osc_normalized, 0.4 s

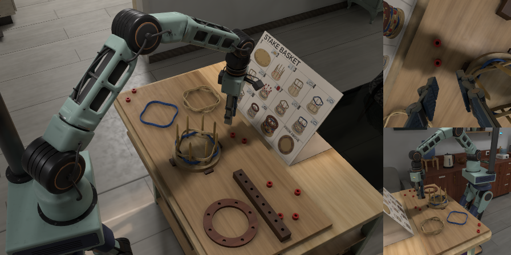R 573 247 968, -2 1 -100, -60 -80 1, 34. Base. Camera 164 -657 1874, 21 68 -70, 96 -29 0

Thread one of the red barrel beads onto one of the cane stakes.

[0.120, 0.045, -0.350, 0.000, 0.000, 0.000, 0.51, 0.000, 0.000, 0.000]
